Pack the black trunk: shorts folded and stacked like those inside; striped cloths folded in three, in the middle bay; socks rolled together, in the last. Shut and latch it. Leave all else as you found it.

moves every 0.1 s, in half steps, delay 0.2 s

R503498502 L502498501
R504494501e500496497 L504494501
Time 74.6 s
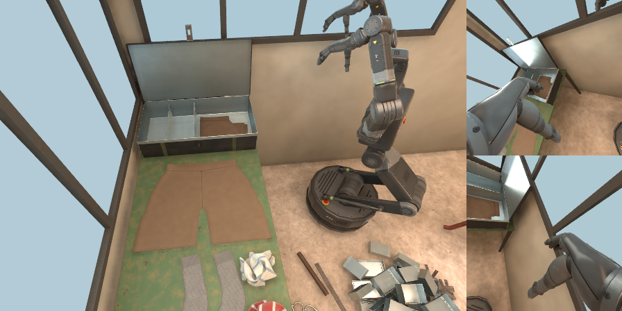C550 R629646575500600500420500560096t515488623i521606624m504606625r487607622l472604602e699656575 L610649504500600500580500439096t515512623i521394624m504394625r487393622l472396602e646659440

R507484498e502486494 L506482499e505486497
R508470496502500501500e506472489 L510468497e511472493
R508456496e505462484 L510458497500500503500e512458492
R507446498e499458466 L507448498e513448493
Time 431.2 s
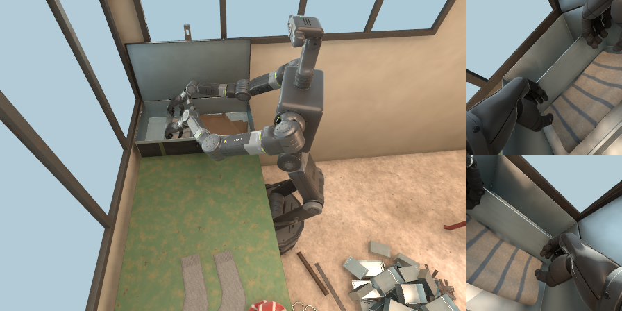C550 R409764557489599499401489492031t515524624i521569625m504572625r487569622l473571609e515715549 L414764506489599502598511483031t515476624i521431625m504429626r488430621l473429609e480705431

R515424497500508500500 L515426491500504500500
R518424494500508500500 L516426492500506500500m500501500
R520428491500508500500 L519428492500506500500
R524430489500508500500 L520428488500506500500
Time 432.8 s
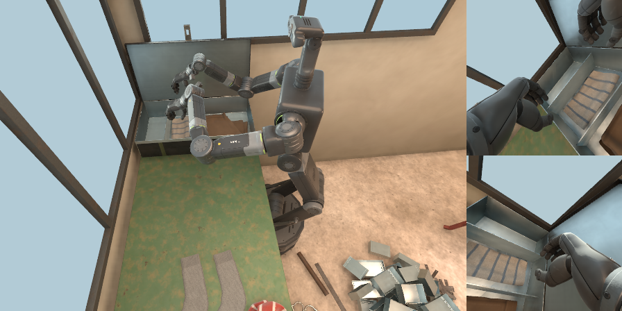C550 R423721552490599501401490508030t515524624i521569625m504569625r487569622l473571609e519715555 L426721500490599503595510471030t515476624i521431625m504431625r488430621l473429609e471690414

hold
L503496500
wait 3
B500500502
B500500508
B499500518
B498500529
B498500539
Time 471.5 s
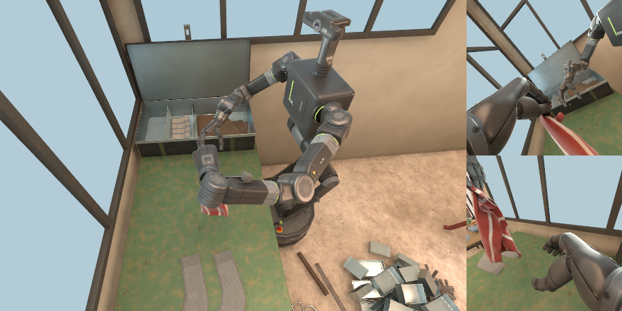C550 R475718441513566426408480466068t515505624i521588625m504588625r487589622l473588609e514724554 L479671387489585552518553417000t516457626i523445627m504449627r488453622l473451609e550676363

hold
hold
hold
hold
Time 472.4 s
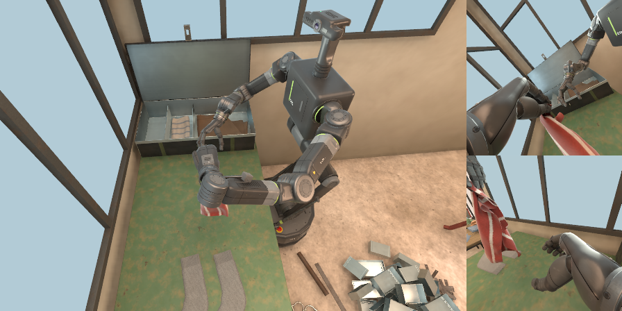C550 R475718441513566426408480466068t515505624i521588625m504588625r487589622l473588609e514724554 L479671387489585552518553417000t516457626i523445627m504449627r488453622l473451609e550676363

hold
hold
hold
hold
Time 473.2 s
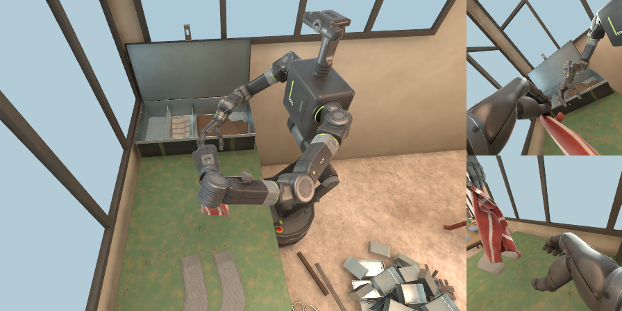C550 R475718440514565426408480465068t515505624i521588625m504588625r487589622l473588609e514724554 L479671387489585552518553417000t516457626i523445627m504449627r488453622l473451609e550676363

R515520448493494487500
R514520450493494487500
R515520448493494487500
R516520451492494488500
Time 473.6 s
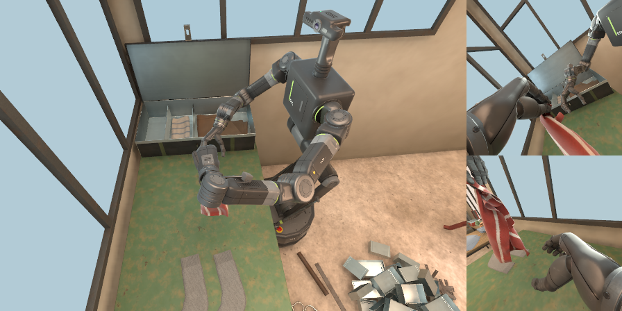C550 R478721431522560423408486462068t515505624i521588625m504588625r487589622l473588609e515726547 L479671386489585552518553417000t516457626i523445627m504449627r488453622l473451609e550676363

R514516460493496489500
R510512472496496492500
R506504487498498496500
hold
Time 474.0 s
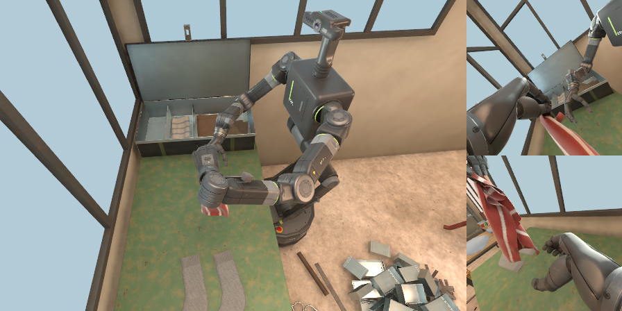C550 R481726421530554422409492459068t515505624i521588625m504588625r487589622l473588609e516728539 L479671387489585552518553417000t516457626i523445627m504449627r488453622l473451609e550676363

hold
hold
hold
R500500490498496499500t500504500i500497500m500497500r500498500l499499500
R500500477500492497500t500505500m500499500r500497500
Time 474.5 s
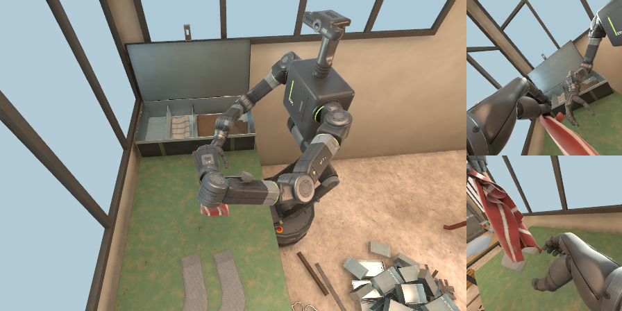C550 R482726419532553422409493458068t515505624i521588625m504588625r487589622l473588609e516728537 L479671387489585552518553417000t516457626i523445627m504449627r488453622l473451609e550676363

R497502462500488497500t501514499i500493500m500496499
R497502452501486496500t500503500i500498500m500499500
R498504445501484496500t500497500m500498500r500499500e471464449
R498504445501482496500i500502500 Le502492497
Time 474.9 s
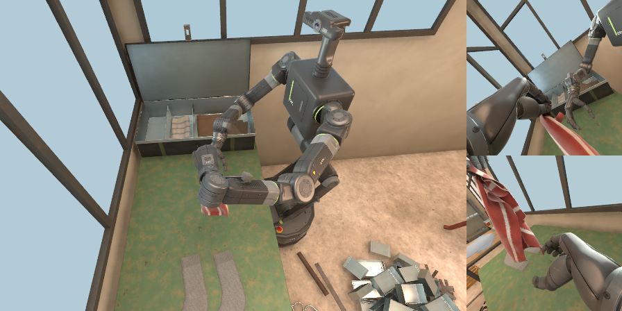C550 R481727414537552423411495454058t515512624i521584625m504586625r487586622l472587609e513726533 L479671387489585552518553417000t516457626i523445627m504449627r488453622l473451609e550676363

R497504446499482494500
R498504448499484494500
R499502456501488496500
R499500469501492498500e492476458
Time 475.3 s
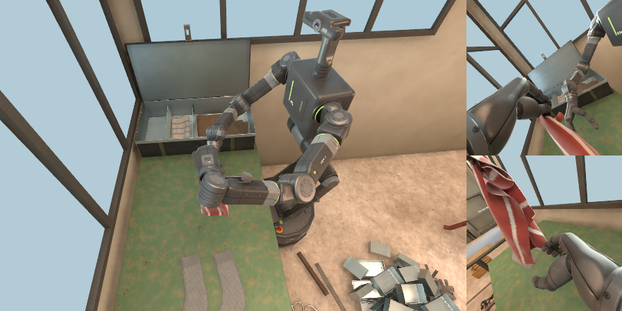C550 R481728403548551429418498443060t515509624i521584625m504584625r487585622l472587609e509719523 L479671386489585552518553417000t516457626i523445627m504449627r488453622l473451609e551675362

R500498484500496500500e492482478
hold
hold
R502498504500500500500
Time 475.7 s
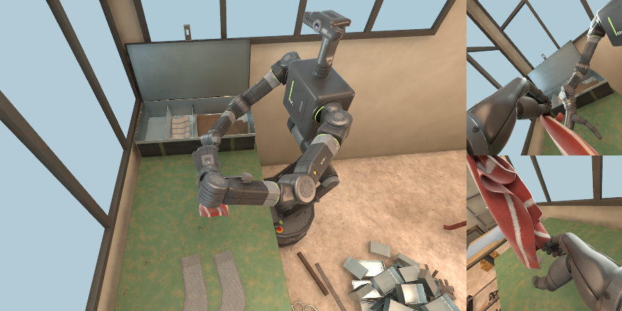C550 R481729395554550432422500438060t515509624i521584625m504584625r487585622l472587609e507714514 L479671386489585552518553417000t516457626i523445627m504449627r488453622l473451609e551676362

hold
hold
hold
hold
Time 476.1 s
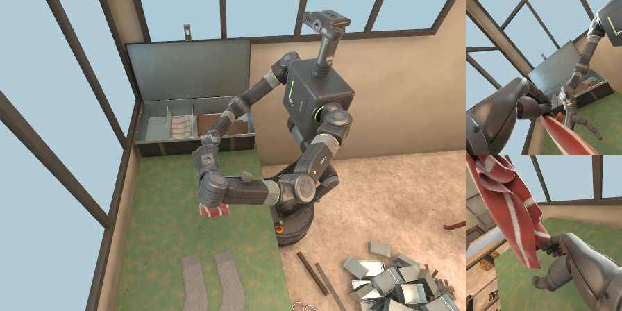C550 R481729395554550432422500438060t515509624i521584625m504584625r487585622l472587609e507714514 L479671387489585552518553417000t516457626i523445627m504449627r488453622l473451609e551676362

hold
hold
hold
hold
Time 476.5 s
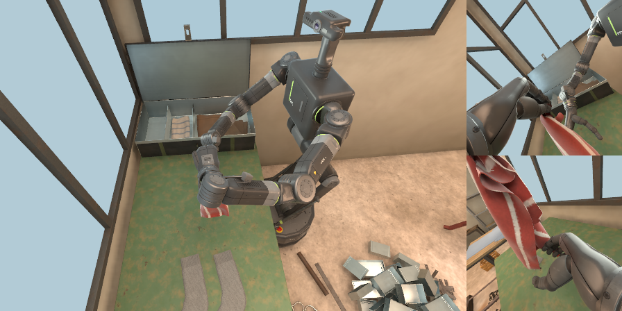C550 R481729395554550432422500438060t515509624i521584625m504584625r487585622l472587609e507714514 L479671387489585552518553417000t516457626i523445627m504449627r488453622l473451609e551676362

hold
hold
hold
hold
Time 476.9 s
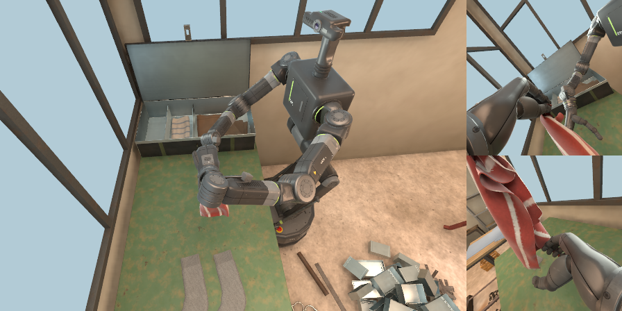C550 R481729395554550432422500438060t515509624i521584625m504584625r487585622l472587609e507714514 L479671387489585552518553417000t516457626i523445627m504449627r488453622l473451609e551676362

hold
hold
R512506489500498500500t500504500i500497500m500497500r500497500l500497500e500492487
R520516475500496500500t500505500i500498500m500499500r500494500l500494500e500486474
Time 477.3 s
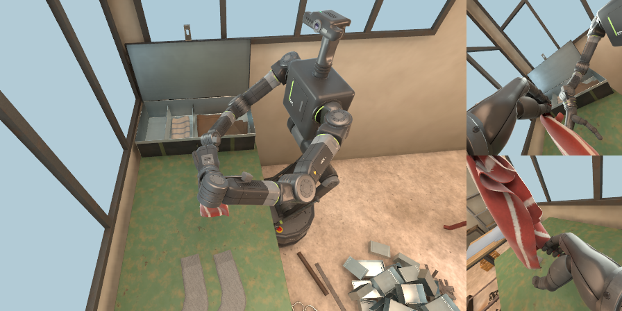C550 R481729395554550432422500438060t515509624i521584625m504584625r487585622l472587609e507714514 L479671387489585552518553417000t516457626i523445627m504449627r488453622l473451609e551676362

R525522466500494500500t501515499i500493500m500496500r500494500l500494500e502484468
R523522467t500503500i500498500m500499500r500497500l500498500e505486465
R522524469500496500500t500497500m500498500r500501500l500502500e506486464
R521520471500496500500e509486463
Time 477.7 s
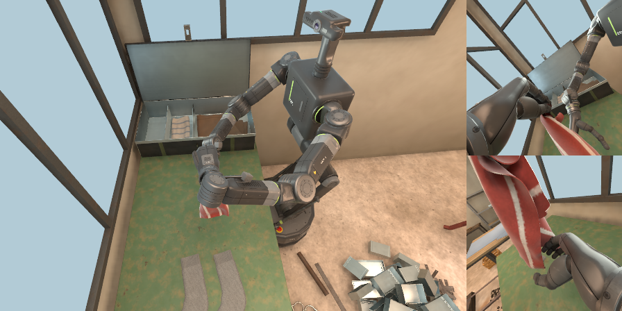C550 R484733390556550434424500435047t516519624i521579625m504581625r487579622l472581609e507712511 L479671387489585552518553417000t516457626i523445627m504449627r488453622l473451609e551676362

R514512483e506492474
R507502495e503496487
Re501498496
hold
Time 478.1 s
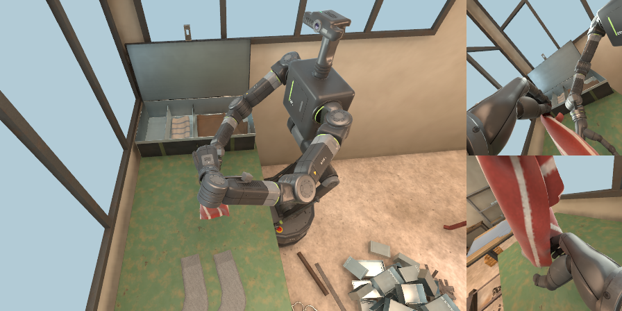C550 R487737384558550435425501434052t515513624i521580625m504580625r487581622l472583609e509710505 L479671386489585552518553417000t516457626i523445627m504449627r488453622l473451609e551676362

hold
hold
hold
hold
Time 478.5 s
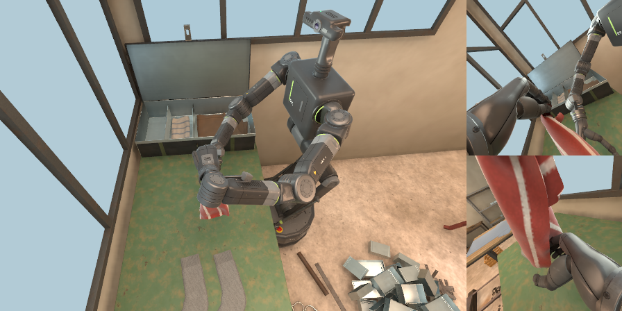C550 R487737385558550435425501434052t515513624i521580625m504580625r487581622l472583609e509710505 L479671387489585552518553417000t516457626i523445627m504449627r488453622l473451609e551675362

hold
Rt500501500i500499500m500499500r500499500l500499500
Rt500505500i500495500m500495500r500495500l500495500
hold
Rt500505500i500495500m500495500r500495500l500495500
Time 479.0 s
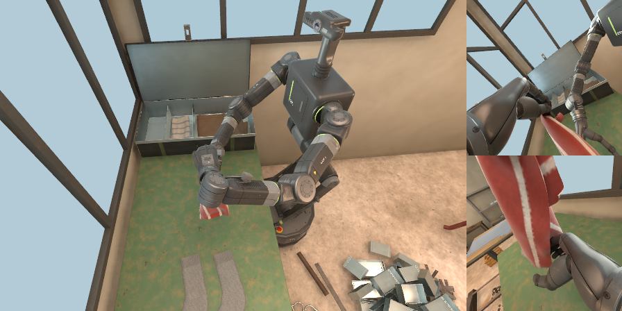C550 R487737385558550435425501434052t515513624i521580625m504580625r487581622l472583609e509710505 L479671387489585552518553417000t516457626i523445627m504449627r488453622l473451609e551675362

Rt500504500i500495500m500495500r500494500l500495500
Ri500495500m500495500r500494500l500495500
Rt500503500i500495500m500495500r500494500l500495500
Rt500503500i500495500m500495500r500494500l500495500
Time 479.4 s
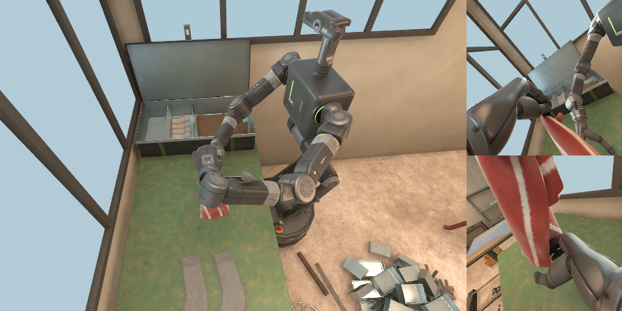C550 R487737385558550435425501434039t515519624i521574625m504573625r487574622l472576609e509710505 L479671387489585552518553417000t516457626i523445627m504449627r488453622l473451609e551675362

Rt500503500i500495500m500495500r500494500l500495500
Rt499504500i500495500m499495500r500494500l500495500
Rt499504500i500495500m499495500r500494500l500495500
Rt500504500i500495500m500495500r500494500l500495500
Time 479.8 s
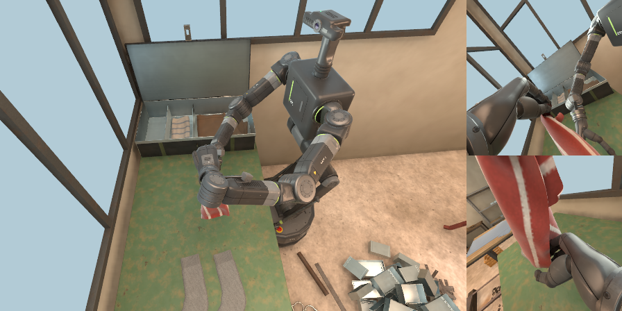C550 R487737385558550435425501434029t516523624i521567625m505567625r487566622l472569609e509710505 L479671387489585552518553417000t516457626i523445627m504449627r488453622l473451609e551675362

Rt500504500i500495500m500495500r500494500l500495500
Rt500504500i500495500m500495500r500494500l500495500
Rt500504500i500495500m500495500r500494500l501495500
Rt500505500i500495500m500495500r500494499l501495500
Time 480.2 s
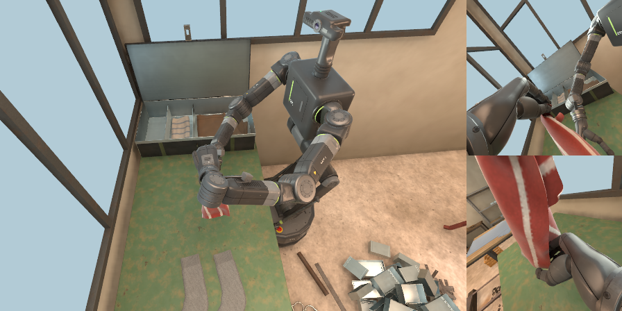C550 R487737385558550435425501434018t515527624i521561625m504561625r487558622l472563609e509710505 L479671387489585552518553417000t516457626i523445627m504449627r488453622l473451609e551675362

Rt500505500i500494500m500495500r500494499l500495500
Rt500505500i500494500m500494500r500495500l500495500
Rt500505500i500494499m500494500l500495500
Rt500505500i500494498m500494499l500495500
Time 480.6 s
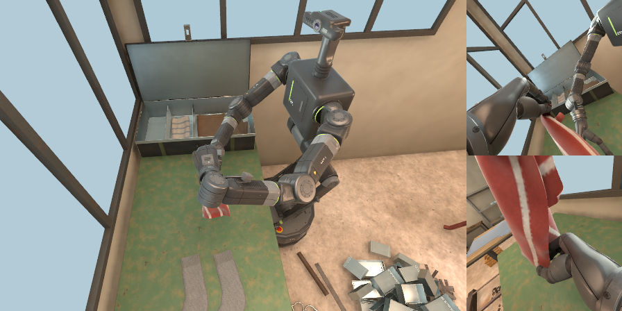C550 R487737385558550435425501434007t515533624i521554626m504554626r487550621l472556609e509710505 L479671387489585552518553417000t516457626i523445627m504449627r488453622l473451609e551675362

Rt500505500l500496500
Rt500506500m500498500
Rt500507499
Rt501513496i499494498m501496499
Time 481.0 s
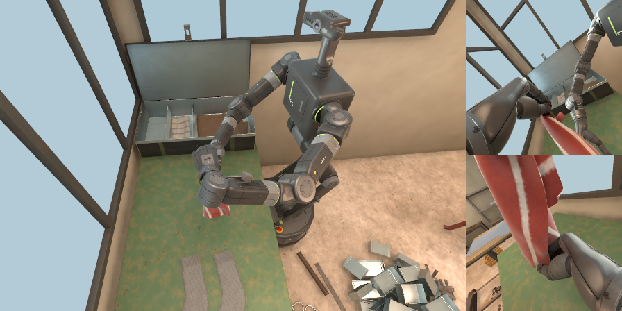C550 R487737385558550435425501434000t515536625i522550625m504548625r487547622l472550609e509710505 L479671387489585552518553417000t516457626i523445627m504449627r488453622l473451609e551675362

Rt503528488i498485494m501492496
Rt505539479i497478490m501488493
Rt506541477i495477488
Ri494479490
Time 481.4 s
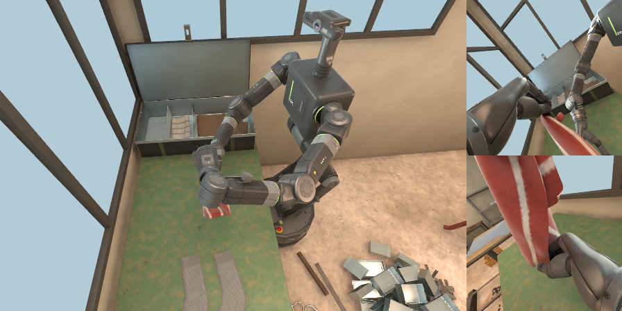C550 R487737385558550435425501434000t515539625i524550626m504547626r487547622l472549609e509710505 L479671387489585552518553417000t516457626i523445627m504449627r488453622l473451609e551675362

Ri496478489
hold
hold
hold
hold
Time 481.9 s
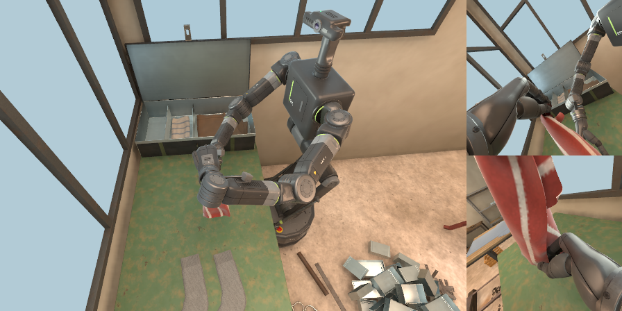C550 R487737385558550435425501434000t515540625i522550625m506548626r487547622l472549609e509710505 L479671387489585552518553417000t516457626i523445627m504449627r488453622l473451609e551675362

R499484520501502506500e479486524 L503502492500496497500
R496472540503506512500 L505506478498490493500
R493456563507512521500 L507512465499482489500
R496448576510516523500 L508516458498476486500
R494440582510516526500 L509522453498474483500
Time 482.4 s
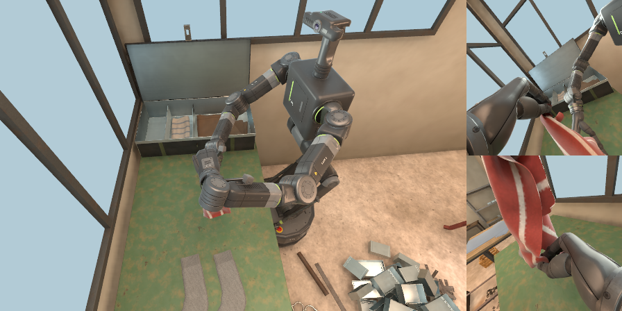C550 R486734389553554435423497436000t515540625i522550625m506548626r487547622l472549609e504707510 L480672383490585551523552418000t516457626i523445627m504449627r488453622l473451609e551676362

R493442576512516527500e481482569 L509524456498474483500
R491440569512518527500e486484556 L507526462498472483500
R490442561512518527500 L506526469498472483500
R489444550512518527500 L505526481498474483500
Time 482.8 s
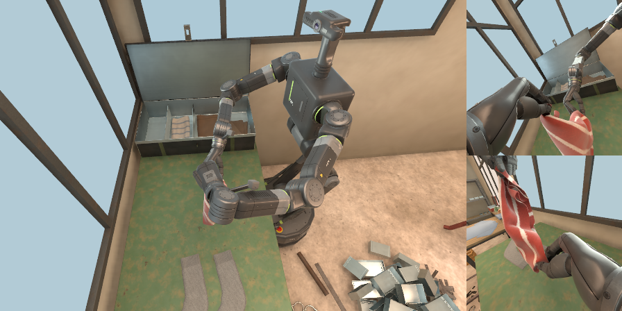C550 R484723405533568434418487445000t515540624i522550625m506548626r487547622l472549609e497701528 L481677374490587549544547424000t516457626i523445627m504449627r488453622l473451609e557677358

R489444540511520524500 L502528491501474483500
R489444533511520522500 L501530498505474481500
R488446528512520520500 L502530501511474480500
R487446523512520520500e487460487 L503530502513476480500
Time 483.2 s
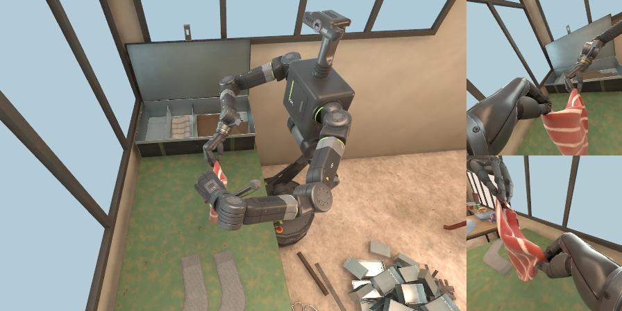C550 R481712415511577437414475455000t515540624i522550626m506548626r487547622l472549609e495698534 L481683369493588547563541434000t516457626i523445627m504449627r488453622l473451609e563679355

R488446521512520520500 L503534502515476478500
R487448520512520520500 L503536505515476478500
R485448519511518519500 L504536508515476478500
R483448515511520519500 L505536509513476480500e533510491
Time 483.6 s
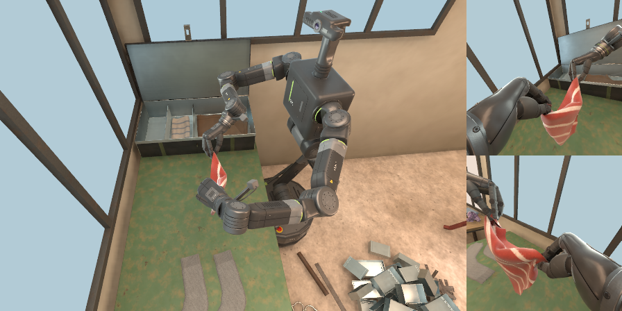C550 R477702419491582444413466465000t515541624i522550626m506548626r487547622l472549609e493691533 L482690370497584554579535450000t516457626i523445627m504449627r488453622l473451609e569683353

R482448513512520520500 L504538511512476479500
R481450511512520520500 L504540514512476479500
R480450509512520520500e496452469 L505542517515476478500
R478452505512520520500 L505542519515474478500
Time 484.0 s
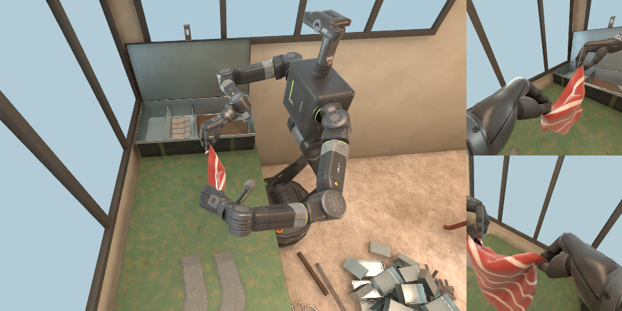C550 R472692422472584453414457473000t515541624i522550626m506548626r487547622l472549609e491683528 L482698371499579562591526467000t516457626i523445627m504449627r488453622l473451609e575686352

R478452505511520519500 L505542522513476480500
R480460502509516515500 L505536522511480483500
R486470502507512513500 L503526518508484486500
R493482502 L502512514
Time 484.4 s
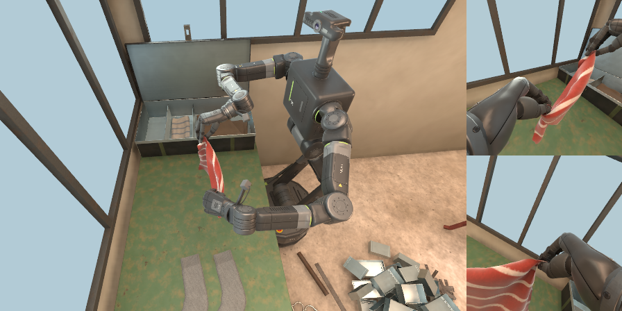C550 R467683423456582464417447481000t515541624i522550626m506548626r487547622l472549609e491674522 L483707375499572569598515485000t515457625i523445627m504449627r488453622l473451609e581688351

hold
R500498503500502500500
hold
L502496501500500500500
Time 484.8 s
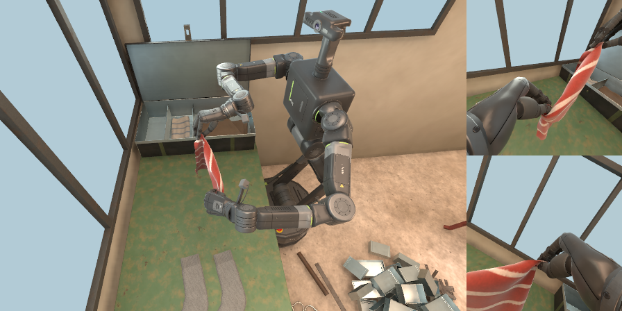C550 R465680423451581468419444483000t515541624i522550626m506548626r487547622l472549609e491671519 L483710377499570571599511491000t515457625i523445627m504449628r488453622l473451609e583689350

R503496502
hold
L502498504
hold
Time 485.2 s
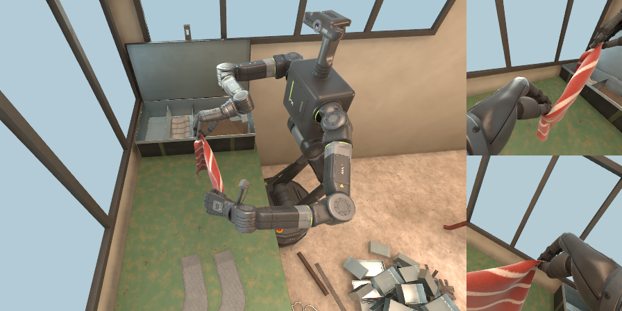C550 R465680423451581469419444483000t515541624i522550626m506548626r487547622l472549609e492671519 L483710377499570571599511491000t515457625i523445627m504449628r488453622l473451609e583689350

hold
hold
hold
hold
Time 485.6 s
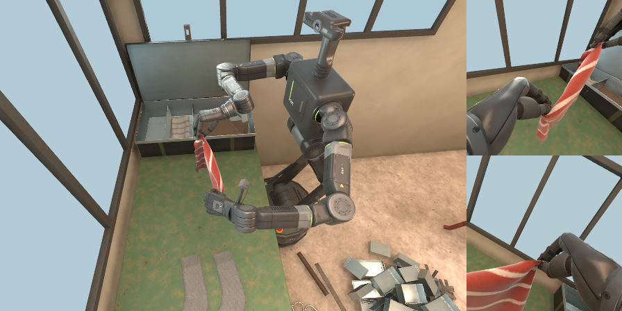C550 R465680423451581469419444483000t515541624i522550626m506548626r487547622l472549609e492671519 L483710377499570571599511491000t515457625i523445627m504449628r488453622l473451609e583689350

hold
hold
hold
hold
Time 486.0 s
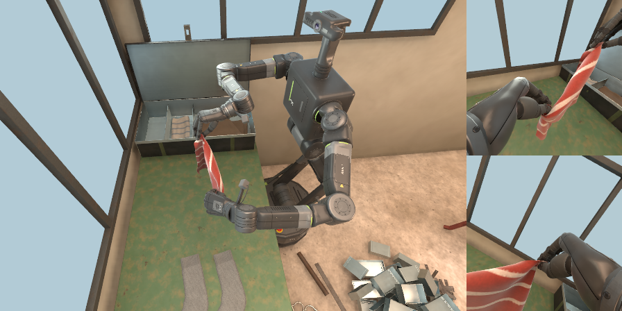C550 R465680423451581469419444483000t515541624i522550626m506548626r487547622l472549609e492671519 L483710377499570571599511491000t515457625i523445627m504449628r488453622l473451609e583689350

hold
hold
hold
hold
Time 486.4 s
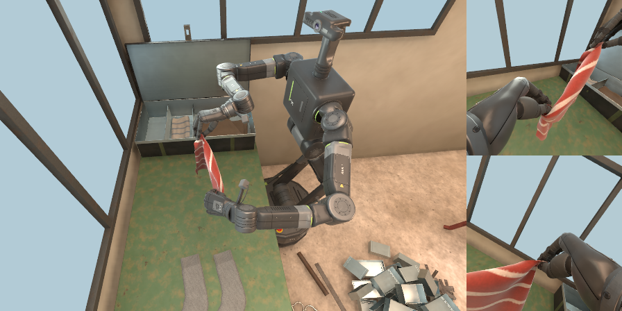C550 R465680423451581469419444483000t515541624i522550626m506548626r487547622l472549609e492671519 L483710377499570571599511491000t515457625i523445627m504449628r488453622l473451609e583689350

hold
hold
hold
Lt504464481i496524489m501511493r499496501l499497501
Lt501492496i498499500m499490500r498481503l496483503
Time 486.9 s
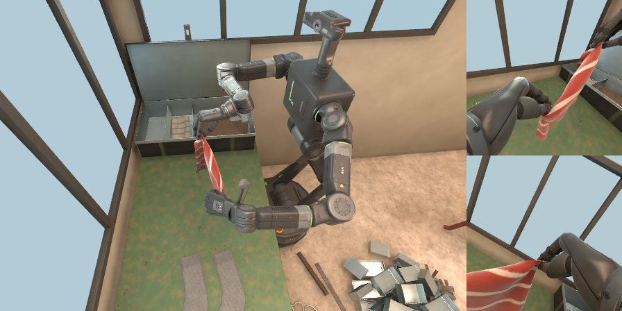C550 R465680423451581469419444483000t515541624i522550626m506548626r487547622l472549609e492671519 L483710377499570571599511491000t515457625i523445627m504449628r488453622l473451609e583689350

Lt500524501i499475500m499468501r499463502l497465501
Lt500536500i499469499m499466499r500466500l501466498
Lt500538500i499473498m500478498r502481498l504477496
Lt500522498i499484498m500488497r501491497l502489497
